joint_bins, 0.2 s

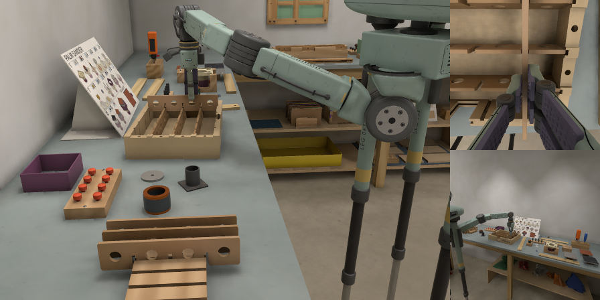R joints 44 111 94 56 70 98 -67, 411 -616 111, 0 0 -100, -56 -83 0, 5. Torso joints 598. Base. Camera 1038 568 455, -50 -78 -38, -84 54 -1

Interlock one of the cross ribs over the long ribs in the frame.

126 125 129 133 129 124 126 0 128 128 128 128
